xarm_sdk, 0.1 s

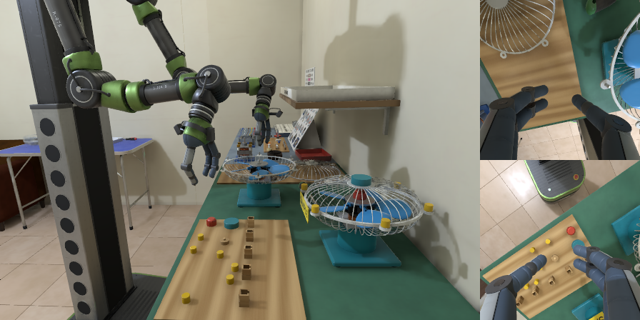R 484 -241 180, -4 11 -99, 32 94 9, 40, tips 0 -29 145, 12 28 147, -12 27 146. L 557 266 173, 0 0 -100, -18 -98 0, 36, tips 0 27 146, 12 -26 146, -12 -26 147. Base. Camera 764 -911 407, -24 94 -25, 97 24 -3
right.set_servo_cartesian([484.4, -240.7, 179.6, 174.9, -4.2, 161.6])
right.set_gripper_position(267)
right.move_thumb(0.0, -28.9, 145.1)
right.move_index(11.5, 28.2, 146.6)
right.move_middle(-11.5, 27.4, 146.4)
left.set_servo_cartesian([557.0, 266.4, 172.9, 179.7, 0.2, -10.1])
left.set_gripper_position(240)
left.move_thumb(0.0, 26.9, 145.8)
left.move_index(11.5, -26.1, 146.3)
left.move_middle(-11.5, -25.5, 146.7)
base.move(0.0, 0.0, 0.0)

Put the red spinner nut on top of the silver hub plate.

right.set_servo_cartesian([483.7, -228.1, 164.3, 174.0, -3.4, 172.7])
right.set_gripper_position(269)
right.move_thumb(0.0, -29.1, 145.1)
right.move_middle(-11.5, 27.3, 146.4)
left.set_servo_cartesian([557.2, 266.2, 172.8, 179.7, 0.2, -10.1])
left.set_gripper_position(239)
left.move_thumb(0.0, 27.4, 145.7)
left.move_index(11.5, -25.4, 146.4)
left.move_middle(-11.5, -25.0, 146.5)
base.move(-0.1, 0.0, 0.0)
